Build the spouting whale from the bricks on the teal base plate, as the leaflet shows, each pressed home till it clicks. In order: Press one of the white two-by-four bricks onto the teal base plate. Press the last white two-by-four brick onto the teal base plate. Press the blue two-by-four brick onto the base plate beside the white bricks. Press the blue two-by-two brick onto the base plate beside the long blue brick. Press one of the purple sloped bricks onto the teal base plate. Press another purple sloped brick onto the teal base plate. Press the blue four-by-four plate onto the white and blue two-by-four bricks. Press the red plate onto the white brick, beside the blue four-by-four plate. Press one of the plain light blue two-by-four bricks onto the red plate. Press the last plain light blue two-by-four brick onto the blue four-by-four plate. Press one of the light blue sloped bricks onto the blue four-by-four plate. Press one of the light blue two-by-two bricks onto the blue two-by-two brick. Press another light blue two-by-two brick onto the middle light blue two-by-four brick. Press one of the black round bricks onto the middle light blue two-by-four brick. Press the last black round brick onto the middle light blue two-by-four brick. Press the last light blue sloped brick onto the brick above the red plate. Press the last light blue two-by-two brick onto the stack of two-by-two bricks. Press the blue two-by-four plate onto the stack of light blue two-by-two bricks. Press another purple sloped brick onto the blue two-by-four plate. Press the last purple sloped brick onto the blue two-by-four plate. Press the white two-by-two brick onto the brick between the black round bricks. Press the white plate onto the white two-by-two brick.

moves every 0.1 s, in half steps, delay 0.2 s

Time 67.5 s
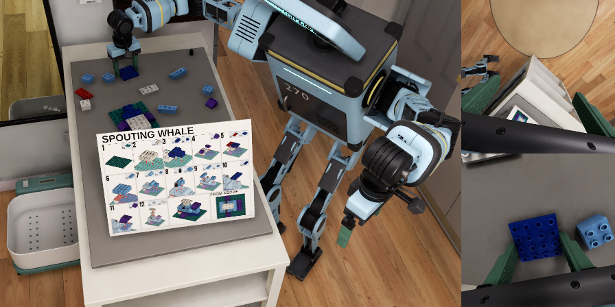C547 R421813635500600500418500443062e486758677 L583725410500600500430500429110e630704461

R508434469
R516436439
R519456415500502500500e467472474
R524478401e463466469
R527492396500502500500
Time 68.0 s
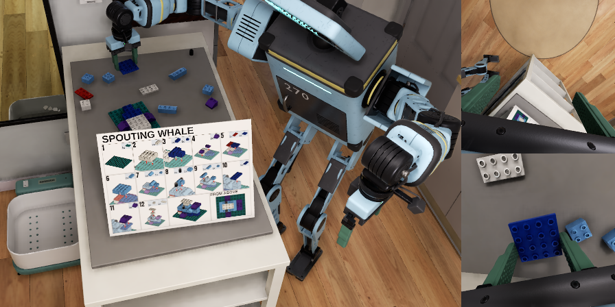C547 R422800628500600500418500443062e484757675 L583725410500600500430500429110e630704461

R527498396500502500500
R526498393498502499500
R528498394498502499500
R527498396
R526502398500504500500
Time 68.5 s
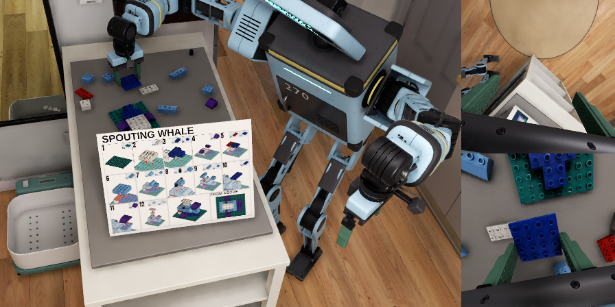C547 R430797598500600500416501445062e470745661 L583725410500600500430500429110e630704461

R523508405
R520514420497502501500e473478442
R514522449497502501500e484492461
R506528475e491500477
R500518493
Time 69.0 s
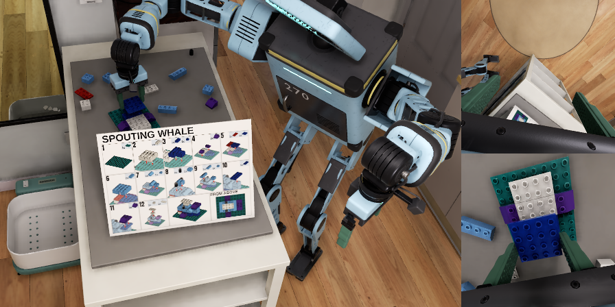C547 R436799575500600500415501447062e463737647 L583726410500600500430500429110e630704461

R501508498
hold
R500500500
hold
R499506502
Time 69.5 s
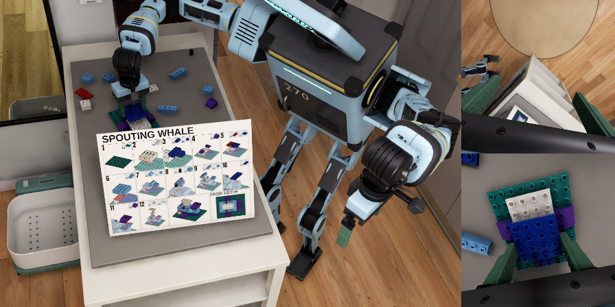C547 R437803571500600500415500447062e461737644 L583725410500600500430500429110e630704461

R499512502
R501514503
R502512501
R499508502
R496504502
R497502501
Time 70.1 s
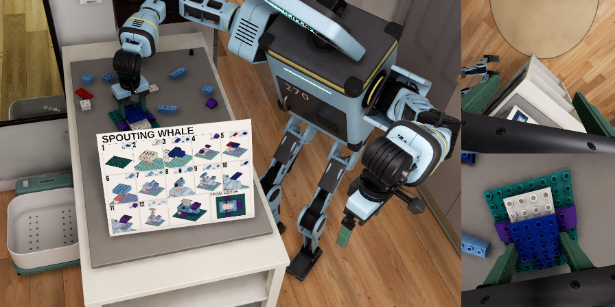C547 R437805572500600500415500447062e461737644 L583725410500600500430500429110e630704461

R498502496
R500502496
R504502498
R504506500
R501508503
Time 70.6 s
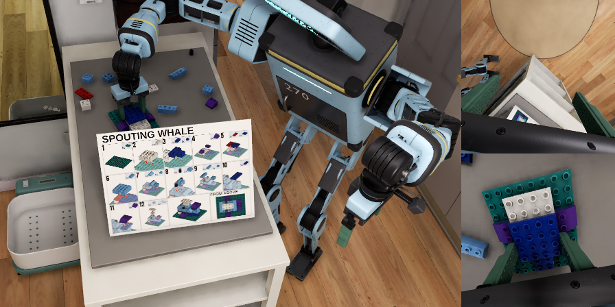C547 R436806571500600500415500447062e461737644 L583725410500600500430500429110e630704461

hold
R501508503
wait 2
R501506503
R501502503500500500510
hold
R501500503
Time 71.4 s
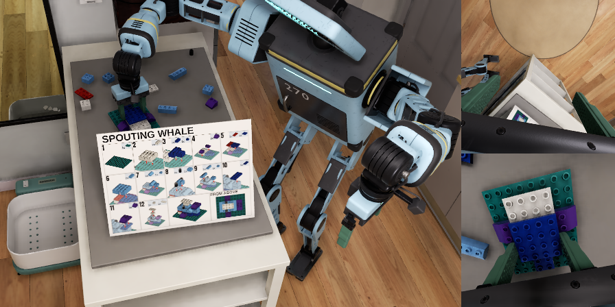C547 R436806571500600499415500447062e461737644 L583726410500600500430500429110e630704461

hold
R500500500
hold
hold
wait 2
R500490500
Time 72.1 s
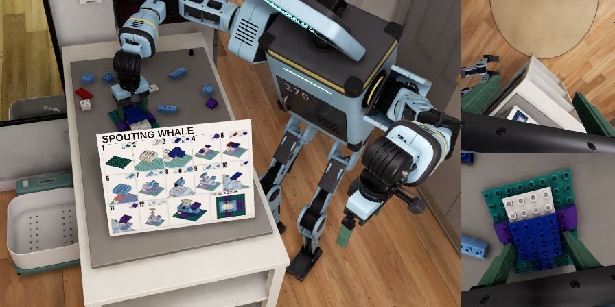C547 R437806572500600499415500447072e461737644 L583725410500600500430500429110e630704461

R501480498
R504478493
R506484487502500501460
R504494491502500501460
R500500496500500500460
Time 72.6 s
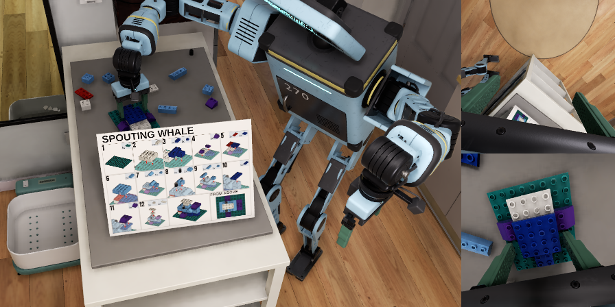C547 R437802571500600499415500447072e461736644 L583725410500600500430500429110e630704461

R500504500498500499460
R500504500500500500460
R500506500500500500472
R500506500
R499508502
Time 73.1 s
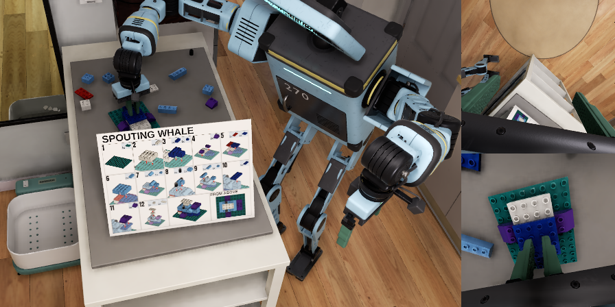C547 R437802570500600500415500447006e461736643 L583725410500600500430500429110e630704461

R499512502
R500524500
R502538501
R501540503
R501538503502500497500
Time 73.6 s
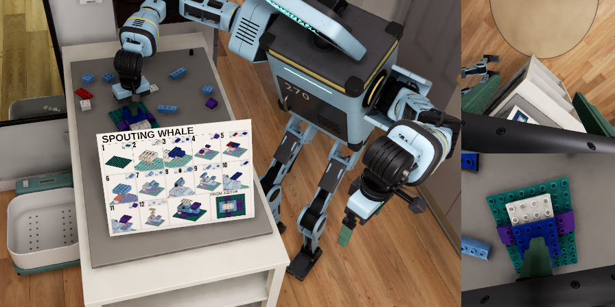C547 R437803570499600499415499447000e461736643 L584725410500600500430500429110e630704461

hold
hold
R498510503501504498500
R490484508501510498540
R462466523501526498540
R436458537500542500540
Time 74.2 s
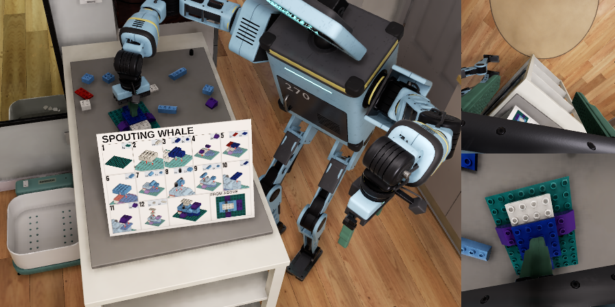C547 R437804570500600499414499448000e461736643 L584726410500600500430500428110e630704461

R421474549500550500540e503506514
R411490552502552501540
R408502555502552501540
R406502554502552501540
R408504555502552501540
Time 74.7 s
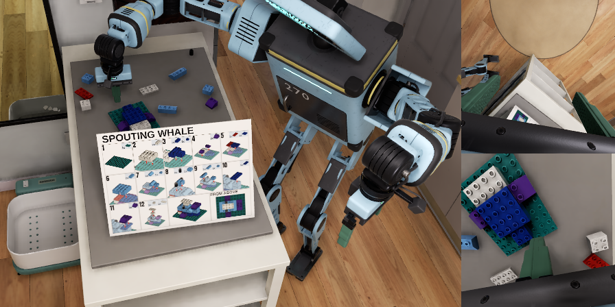C547 R420797580501600500401501483003e462736645 L584725410500600500430500429110e630704461

R409506553501552503540
R415510550501552503529
R423516546502552501500
R441524533502552501500
R464528519501546503500
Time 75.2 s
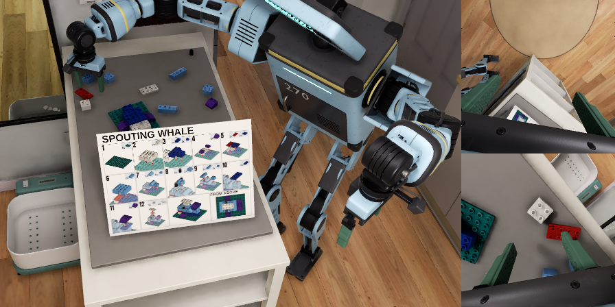C547 R396799595500600500405500531075e459735638 L583725410500600500430500429110e630704461

R482518510501530503500
R495506504
hold
hold
R502514501
